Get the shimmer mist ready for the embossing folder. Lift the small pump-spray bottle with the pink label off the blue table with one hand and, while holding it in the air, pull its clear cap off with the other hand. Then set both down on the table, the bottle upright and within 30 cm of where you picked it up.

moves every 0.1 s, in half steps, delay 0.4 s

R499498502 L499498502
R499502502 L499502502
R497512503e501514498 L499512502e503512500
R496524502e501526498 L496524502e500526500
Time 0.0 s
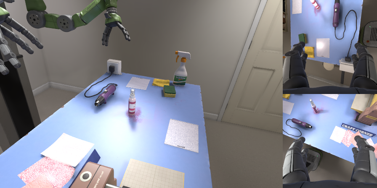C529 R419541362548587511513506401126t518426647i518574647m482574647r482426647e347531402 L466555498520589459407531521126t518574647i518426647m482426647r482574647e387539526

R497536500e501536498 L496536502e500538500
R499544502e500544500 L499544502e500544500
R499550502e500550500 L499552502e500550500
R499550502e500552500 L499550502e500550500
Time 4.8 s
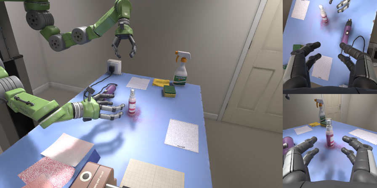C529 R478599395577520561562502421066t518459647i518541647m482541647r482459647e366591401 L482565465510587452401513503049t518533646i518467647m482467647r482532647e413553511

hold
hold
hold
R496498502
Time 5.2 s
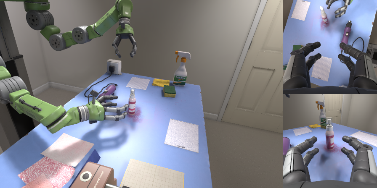C529 R482602398577514562563500422066t518459647i518541647m482541647r482459647e368591401 L483564464509587451401511502049t518533646i518467647m482467647r482533647e414551510

L495498503
R496496502
R497496503
R497498503
hold
R502500504t500504500i500496500m500496500r500504500
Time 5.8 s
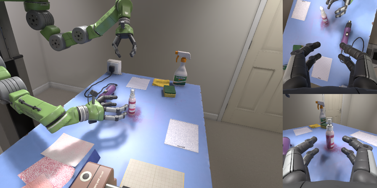C529 R482602398577514562563500422066t518459647i518541647m482541647r482459647e368592401 L482564464509587451401512502049t518533646i518467647m482467647r482533647e413551510

R514506514t500505500i500495500m500495500r500505500
R526512525t500505500i500495500m500495500r500505500
R535514533t500505500i500495500m500495500r500505500
R538510532t500505500i500495500m500495500r500505500
R534506528t500505500i500495500m500495500r500505500
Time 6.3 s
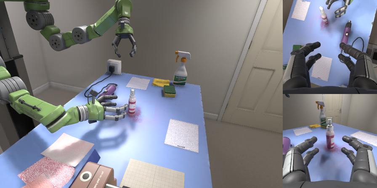C529 R482602399577514562563500422066t518459647i518541647m482541647r482459647e368592401 L482564464509587451401512502049t518533646i518467647m482467647r482533647e413552510

R526502525t500505500i500495500m500495500r500505500
R517498520t500506500i500495500m500495500r500505500
R510498513t500506500i500495500m500495500r500505500
Rt500506500i500495500m500495500r500505500
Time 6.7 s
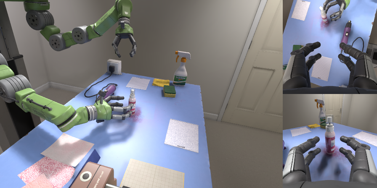C529 R488605403577514562563500422054t518465647i518535647m482535647r482465647e373590403 L482564464509587451401512502049t518533646i518467647m482467647r482533647e413552510

Rt500506500i500495500m500495500r500505500
Rt500506500i500495500m500495500r500505500
R499498502501500498500t500506500i500495500m500495500r500505500
Rt500501500i500499500m500498500r500505500
